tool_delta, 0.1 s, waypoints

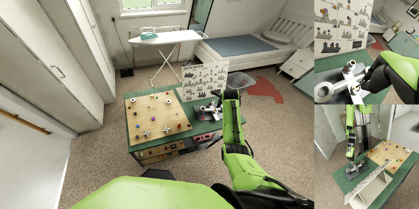R 440 600 446, 0 100 0, 72 0 69, 0, tips 15 36 125, 17 51 125, 6 44 65, -10 42 58. Base. Camera 734, 0 80 60, 100 0 0

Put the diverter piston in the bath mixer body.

R499500500500500499501t501510497i501495498m500500500r500499501 B500500499
